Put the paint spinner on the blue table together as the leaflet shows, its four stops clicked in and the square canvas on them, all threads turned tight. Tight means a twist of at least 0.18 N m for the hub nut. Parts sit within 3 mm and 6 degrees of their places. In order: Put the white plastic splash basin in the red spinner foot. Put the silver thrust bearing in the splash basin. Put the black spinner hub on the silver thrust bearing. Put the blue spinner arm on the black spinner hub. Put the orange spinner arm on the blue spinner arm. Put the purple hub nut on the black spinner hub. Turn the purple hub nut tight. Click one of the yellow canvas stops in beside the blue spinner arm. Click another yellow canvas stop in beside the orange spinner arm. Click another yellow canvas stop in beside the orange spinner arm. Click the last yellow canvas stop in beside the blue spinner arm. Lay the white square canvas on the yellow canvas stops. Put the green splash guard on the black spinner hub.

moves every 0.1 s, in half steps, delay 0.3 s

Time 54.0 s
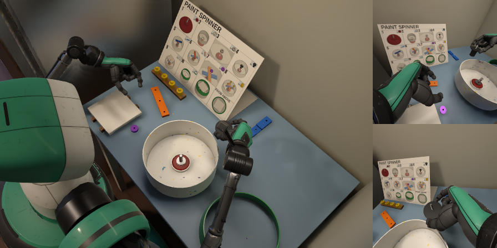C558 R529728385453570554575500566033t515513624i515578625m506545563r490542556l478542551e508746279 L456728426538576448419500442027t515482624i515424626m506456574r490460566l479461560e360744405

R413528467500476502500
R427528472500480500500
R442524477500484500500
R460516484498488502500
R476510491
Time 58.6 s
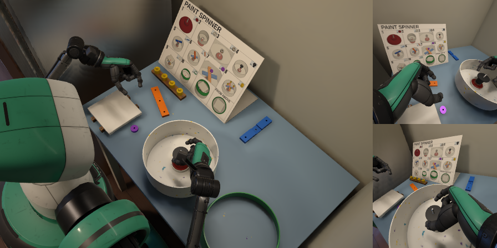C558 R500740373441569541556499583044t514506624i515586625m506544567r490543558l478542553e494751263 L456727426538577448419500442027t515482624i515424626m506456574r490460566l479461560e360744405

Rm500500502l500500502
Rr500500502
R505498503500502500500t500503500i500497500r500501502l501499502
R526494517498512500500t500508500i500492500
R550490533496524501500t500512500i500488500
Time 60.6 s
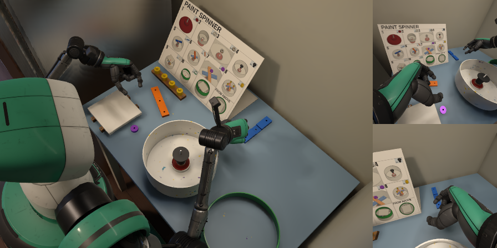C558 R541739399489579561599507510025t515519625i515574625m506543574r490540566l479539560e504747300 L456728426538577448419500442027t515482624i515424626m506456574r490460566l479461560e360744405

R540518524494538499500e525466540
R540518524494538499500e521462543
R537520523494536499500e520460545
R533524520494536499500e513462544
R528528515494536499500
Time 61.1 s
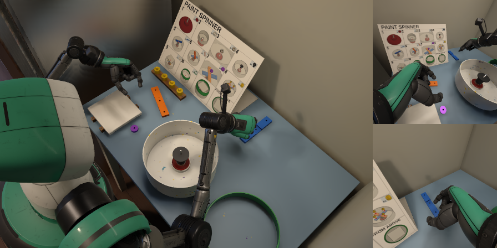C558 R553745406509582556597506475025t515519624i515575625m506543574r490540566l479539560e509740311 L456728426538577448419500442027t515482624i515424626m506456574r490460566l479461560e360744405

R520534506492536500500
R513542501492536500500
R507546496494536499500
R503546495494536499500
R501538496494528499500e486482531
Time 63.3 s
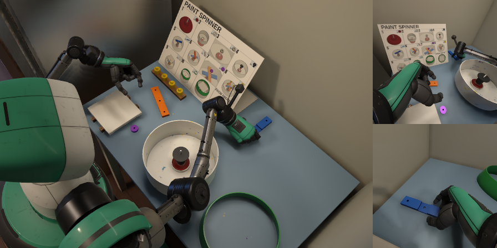C558 R564772409538587532566499425025t515519624i515575625m506543574r490540566l479539560e505727331 L456728426538576448419500442027t515482624i515424626m506456574r490460566l479461560e360744405

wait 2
Rt499506500i500495500
hold
Ri500495500
Rt499505500i500495500
Rt499505500i500495500
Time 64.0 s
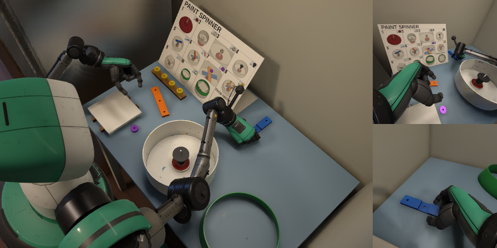C558 R564772409538587532566499425021t516522625i515571625m506543574r490540566l479539560e505727331 L456728426538576448419500442027t515482624i515424626m506456574r490460566l479461560e360744405

Rt499505500i500495500
Rt499501500i500499500
Rt500508498i501492498r500500499l500500499
Rt500516495i502485495m500500497r500500497l500500497
Rt501522493i503480493
Rm500500497r500500497l501500497
Rt500515496i502487496m500500497r500500497
R500492500t499509498i501492498m500500497l501501498
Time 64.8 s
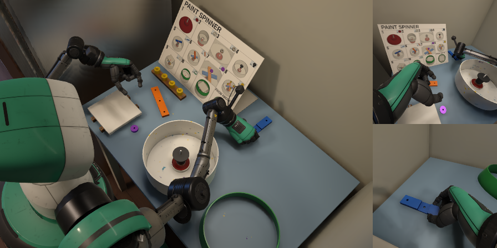C558 R564772409538587532566499425014t516526624i515566625m506543572r491540564l479539558e505727331 L456728426538576448419500442027t515482624i515424626m506456574r490460566l479461560e360744405

R500482500m500500497r500500497l500500498
R500470500t500509498m500500497l500500498
R500466500m500500497r499500497l500500498
R500470500
R500478500t501509498m500501498r500501498l500501498
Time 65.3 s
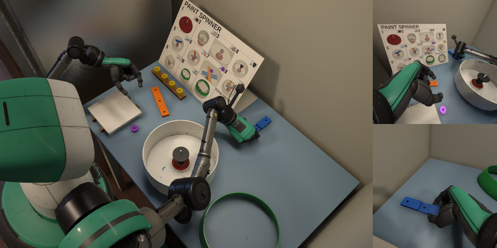C558 R564769409537587532566499425014t515526624i515566625m506543567r491540560l479539554e506727331 L456728426538576448419500442027t515482624i515424626m506456574r490460566l479461560e360744405

R500488500
hold
Rm500501498r499501499l500501499
hold
R498494500500498500500
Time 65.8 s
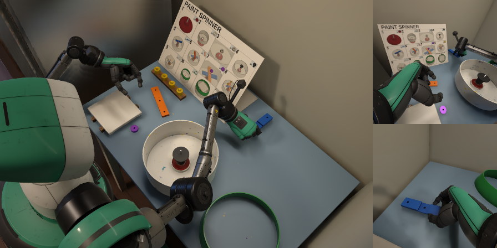C558 R564764409538587532566499425014t515526624i515566625m506544564r491541557l479541551e507726331 L456728426538576448419500442027t515482624i515424626m506456574r490460566l479461560e360744405

R491470496500486502500t502509498r500502499
R485444487502472502500
R482428481502466502500t502510498i501490498
R478422482502462500500t501512497i501488497e537506443
R476420483502462500500t501514496i502486496e536498448
R476422483502462502500t501516496i502484495e533494454
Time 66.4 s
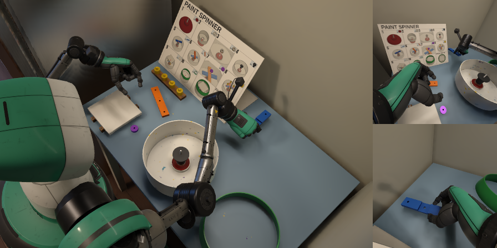C558 R562756408532587538576500435015t516526624i515566625m506545562r490543556l478541551e512729322 L456728426538576448419500442027t515482624i515424626m506456574r490460566l479461560e360744405

R478428484500462502500t501518495i503482494
R478438484500460502500t501520494i503480493
R479450486502460502500t501517495i503483495
R478460484502462502500t501519495i503482495
R478468484502462502500t501517495i503484495
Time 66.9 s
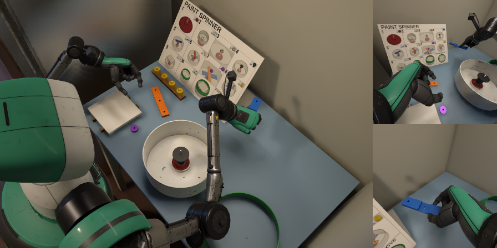C558 R555736404516586548594502465014t516527624i515566625m506545562r490543556l478541551e520728310 L456728426538576448419500442027t515482624i515424626m506456574r490460566l479461560e360744405

R479476486502462502500t501511498i502489497
R479484486502462502500t500509498i501490497
R479486486502462502500e509500457
R479492486502462502500t501509498i501491498e509498457
R479494486502462502500t501512497i502489497
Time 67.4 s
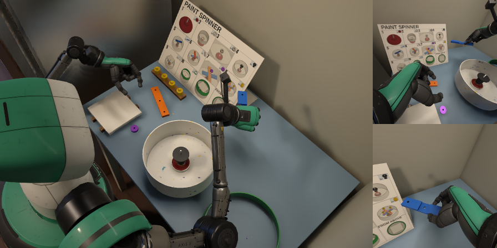C558 R548727400497586552600503500015t516526624i515566625m506545562r490543556l478541551e523728299 L456728426538576448419500442027t515482624i515424626m506456574r490460566l479461560e360744405

R479498486502462502500t501514497i502487497
R477502486503460504500t501515496i502485496
R479504486503462504500t502517495i503483495
R479506488504462501500t502519495i503481494
R477508488504462501500t502517496i503483495
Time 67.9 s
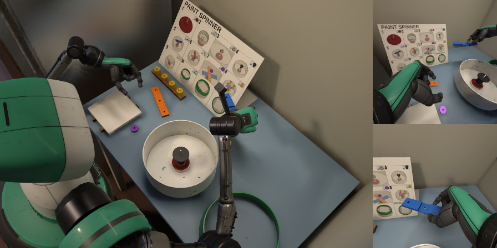C558 R542726396478585549593504535014t516526624i515566625m506545562r490543556l478541551e525728289 L456728426538576448419500442027t515482624i515424626m506456574r490460566l479461560e360744405

R479510486502462502500t501514496i502485495
R479508488502462502500t501512497i502487496
R479508488502462502500t500510497i501489497
R477508488502462502500t500509498i501491498
R477508488502462502500
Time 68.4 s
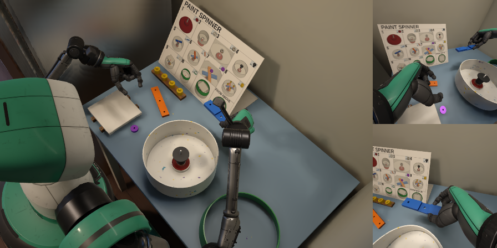C558 R535728392460583539575504566014t516526624i515566625m506545562r490543556l478541551e524729283 L456728426538576448419500442027t515482624i515424626m506456574r490460566l479461560e360744405

R477508488502462502500
R477508488502462502500t501509498
R477510488502462502500
R478508490502462502500
R476508491502462500500
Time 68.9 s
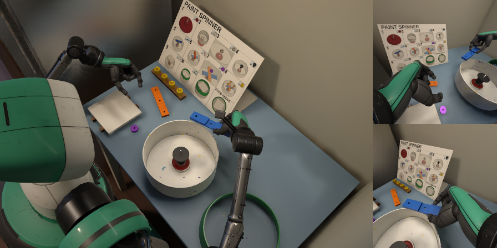C558 R528731389448582525547503588015t515526624i515566625m506545562r490543556l478541551e524730282 L456728426538576448419500442027t515482624i515424626m506456574r490460566l479461560e360744405

R478508490502464500500
R482506492500470502500
R486504493500478502500
R491502496500488500500
R498500498500496500500
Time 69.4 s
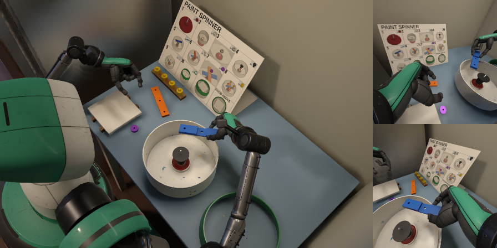C558 R522733385442581507514501599015t516526624i515566625m506545562r490543556l478541551e524730286 L456728426538576448419500442027t515482624i515424626m506456574r490460566l479461560e360744405

hold
hold
B499500500
B490500500
B476501499
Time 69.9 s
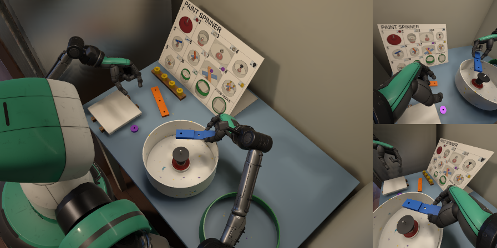C558 R521733384441581503506501600015t516526624i515566625m506545562r490543556l478541551e524730287 L456728426538576448419500442027t515482624i515424626m506456574r490460566l479461560e360744405

B464502498
B460502498
B467501499
R502502502 B482500499
hold
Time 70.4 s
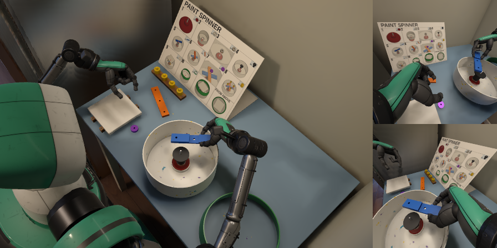C558 R512734377441581503507501600015t516526624i515566625m506545562r490543556l478541551e513730278 L448728419537576447418500442027t515482624i515424626m506456574r490460566l479461560e350744397

hold
hold
hold
hold
hold
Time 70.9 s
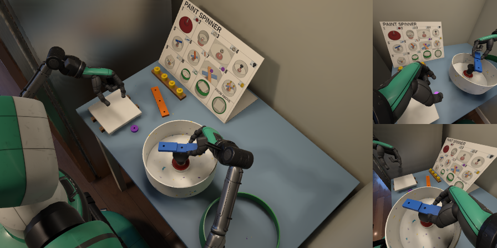C558 R508734373441580503507502600015t516526624i515566625m506545562r490543556l478541551e510730275 L444728416537576447418500442027t515482624i515424626m506456574r490460566l479461560e347744394

hold
hold
hold
R496508499504500509500
R496518501506500517500
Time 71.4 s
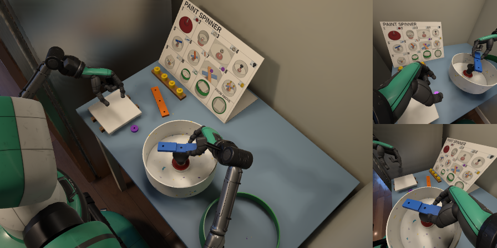C558 R507734373441581503507501600015t516526624i515566625m506545562r490543556l478541551e509730275 L442728415537577448418500442027t515482624i515424626m506456574r490460566l479461560e347744394

R498524500505500513500
R500520500
R500516500
R500508500
R500506500
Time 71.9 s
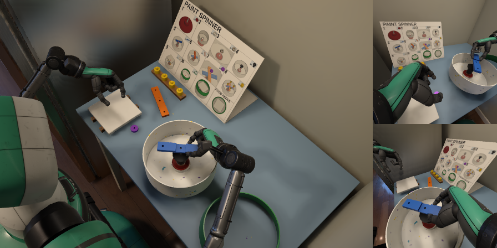C558 R506737373434575505507499600015t516526624i515566625m506545562r490543556l478541551e507733274 L442728415537576448418500442027t515482624i515424626m506456574r490460566l479461560e347744394

R500506500
R500510500
R500514500
R500516500
R500516500
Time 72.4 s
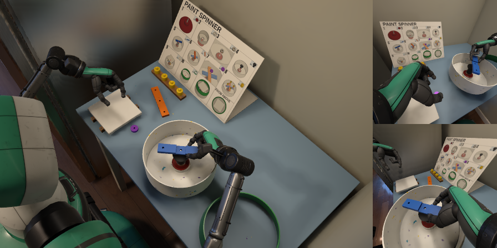C558 R506740373435575506507499600015t516526624i515566625m506545562r490543556l478541551e507734274 L442728415537576448418500442027t515482624i515424626m506456574r490460566l479461560e347744394

R500514500
R500512500
R500508500
hold
hold
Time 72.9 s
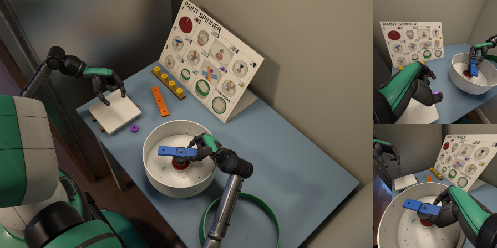C558 R506744373435575505507499600015t516526624i515566625m506545562r490543556l478541551e506735273 L442728415537576448418500442027t515482624i515424626m506456574r490460566l479461560e347744394

hold
hold
R500488498
R500474498
R500468500
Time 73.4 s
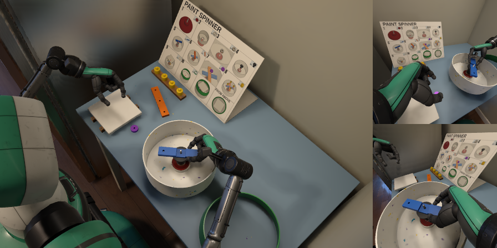C558 R506745373435575506507499600015t516526624i515566625m506545562r490543556l478541551e505735273 L442728415537576448418500442027t515482624i515424626m506456574r490460566l479461560e347744394

R500470500
R500474500
R500482500
R500490500
hold
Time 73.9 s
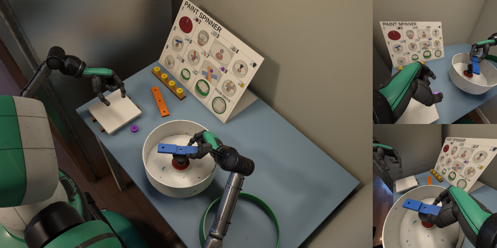C558 R506738373435575506507499600015t516526624i515566625m506545562r490543556l478541551e507733274 L442728415537576448418500442027t515482624i515424626m506456574r490460566l479461560e347744394

hold
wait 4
R498504500
R498510498
R498510498
R500508500
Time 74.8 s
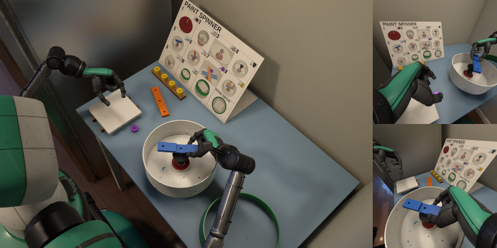C558 R506737373435575506507499600015t516526624i515566625m506545562r490543556l478541551e507733274 L442728415537576448418500442027t515482624i515424626m506456574r490460566l479461560e347744394

R500506500
R500508500
R500510500
R500512500
R500514500
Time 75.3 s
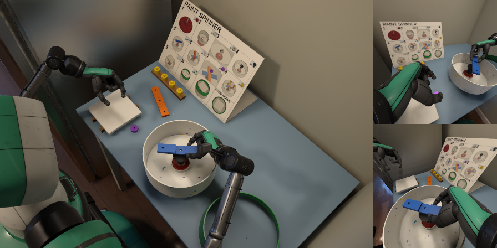C558 R506740373435575506507499600015t516526624i515566625m506545562r490543556l478541551e507734274 L442728415537576448418500442027t515482624i515424626m506456574r490460566l479461560e347744394

R500516500
R500516500
R500512498
R500508498
R500504500
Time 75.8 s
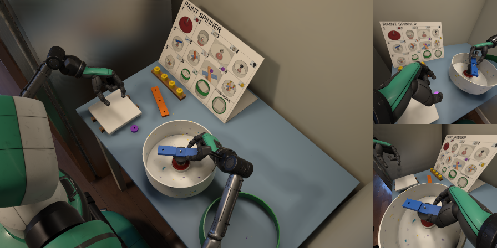C558 R506744373435575505507499600015t516526624i515566625m506545562r490543556l478541551e506735273 L442728415537576448418500442027t515482624i515424626m506456574r490460566l479461560e347744394

hold
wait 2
Lt500503501i501496501m500500505
Lt500512502i502487501m499495523
Lt500522500i505479500m498472543
Lt500525498i506480499m497448543
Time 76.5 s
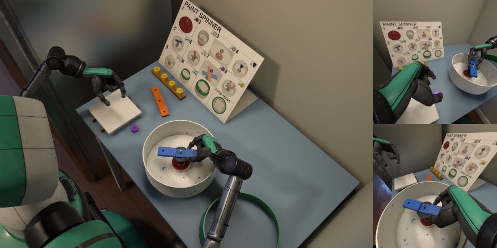C558 R506745373435575506507499600015t516526624i515566625m506545562r490543556l478541551e505735273 L442728415537576448418500442027t515482624i515424626m506457574r490460566l479461560e347744394

Lt500518497i506484497m499452526
Li504491498m503468506
Lm503483500
Li501499500
hold
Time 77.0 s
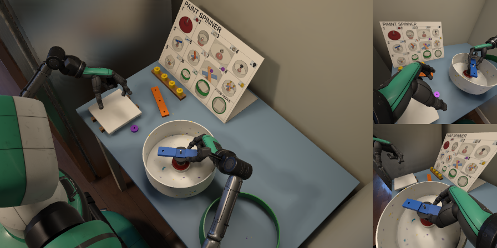C558 R506745373435575506507499600015t516526624i515566625m506545562r490543556l478541551e505735273 L442728415537576448418500442094t515510623i522397625m504406626r490460566l479461560e347744394

hold
Re492510510
Re476526523
R500500500500498500500e465536536
Rt501511498i502489497e461536541
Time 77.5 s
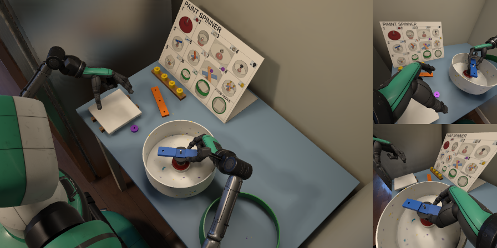C558 R506745373435575506507499600015t516526624i515566625m506545562r490543556l478541551e505736274 L442728415537576448418500442096t515512623i524394624m506394625r490460566l479461560e347744394

Rt501513497i502487496e460532541
Rt501515497i502485496e467524536
Rt502517495i503483495
Rt501515496i502485496
Rt500509498i501491498
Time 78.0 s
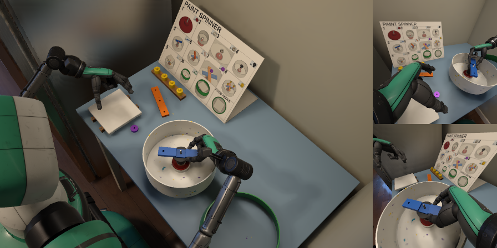C558 R506745373434575505506498600015t516526624i515566625m506545562r490543556l478541551e495745284 L442728415537576448418500442096t515512623i524394624m506394625r490460566l479461560e347744394

Rt500508498
hold
Ri501491498 Lt500496501i500501500m500501500
Rt500504499i500496499 L511512514507502503500t500488502i500507501m500506500
R500500500500502500500t500501500i500501500 L529528533516506509500t500483501i500512501m500512500
R500500500t500499500 L543540548523510514500i500514501m500512500
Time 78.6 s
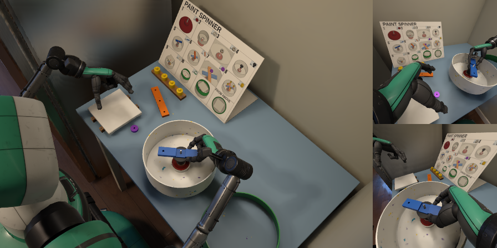C558 R506745373434575505506499600015t516526624i515566625m506545562r490543556l478541551e495745284 L442728415537576448418500442096t515512623i524394624m506394625r490460566l479461560e347744394

R500500500500500500500t500498500i500502500 L551548559528510515500t500490500i500511500m500512500
R500490500t500498500i500502500 L554552562530510514500t500489500i500511500m500512500
R500476500t500496500i500504500 L554552562531510514500i500510500m500512500
R505458493t500495500i500506500m500499505r500498504l500500503 L553552560532510516500i500511500m500512500
R509448484500504500500m500498507r500499504l500499503 L553554560532510516500t500497500i500504500m500505500
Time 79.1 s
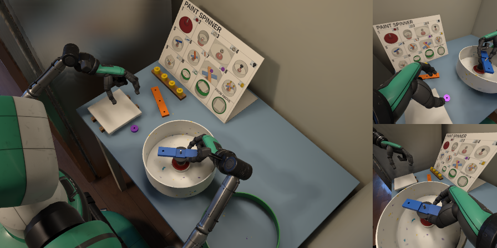C558 R506745373435575505507499600018t516524624i515569625m506545562r490543556l478541551e495745284 L452738426526588460414501449066t515493624i523412626m506410625r490460566l479461560e353738406

R525458462500512500500m500499508r500498507l501498506 L553554560531510514500t500497500i500504500m500505500
R544482438498518498500m500500506l500499503 L553552560531510514500t500497500
R557494421498520498500m500500505r500500504 L548546553529510512500i500503500
R561494418500518500500r500500502l500500502 L540540543525508511500t500501500i500501500
R559494422500516500500r500500502e501498455 L529528531518506507500t500499500
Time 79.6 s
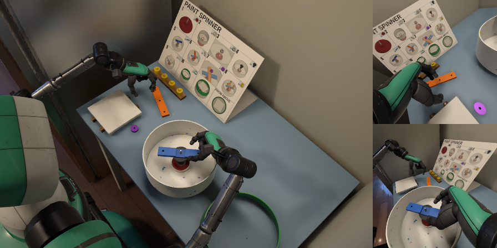C558 R510735368435576509513499599025t515519624i515575626m506543570r490541562l479540556e498743279 L465753444509598484409501459045t515484624i523423626m506424625r490460566l479461560e367734414

R558494425498514500500 L519518521511504504500
R550492435498510498500r500500501l500500501 L510510510507502503500
R542494446498508498500r500500501
R529496461l501500501
R517498476500504500500e506490478
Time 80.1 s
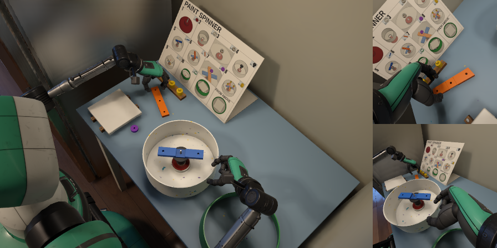C558 R526734347438576519529500596026t515519624i515575626m506543574r490540565l478540558e498742266 L473761454500600499406500465042t515482624i523425626m506425625r490460566l479461560e375734415

R510498488
Rl500499501
hold
hold
hold
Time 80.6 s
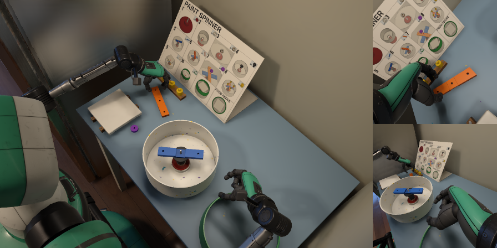C558 R532733339439577521532500595026t515519624i515575626m506543574r490540566l479540559e499740262 L473761454500600500406500465042t515482624i523425626m506425625r490460566l479461560e375734415

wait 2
L498520498
L498540498500500498500
L498542498
L500532498
L500524498
L500518500
